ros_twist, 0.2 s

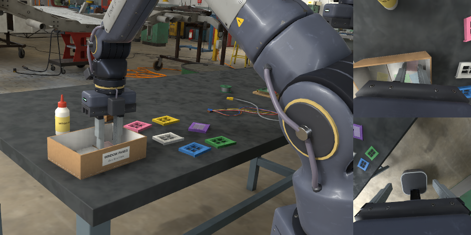R 446 3 238, 0 0 -100, 0 -100 0, 110. L 467 502 20, 0 0 -100, 53 -85 0, 29. Camera -308 419 328, 95 -8 -29, -6 -100 8

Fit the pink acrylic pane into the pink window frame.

right_twist: {linear: {x: 0.000, y: 0.000, z: 0.000}, angular: {x: 0.00, y: 0.00, z: 0.00}}
right_gripper: {position: 0.110}
left_twist: {linear: {x: -0.003, y: -0.003, z: 0.012}, angular: {x: 0.00, y: 0.00, z: 0.00}}
left_gripper: {position: 0.027}
